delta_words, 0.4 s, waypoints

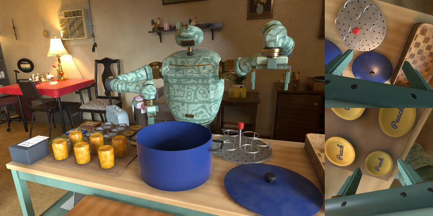R -87 455 1218, 0 100 0, -19 0 98, 80. L 424 199 910, 0 100 0, 93 0 -37, 110. Base. Camera 1282, -1 28 96, 100 5 0

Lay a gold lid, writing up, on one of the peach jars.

R down 19 tipaway 0 L right 0
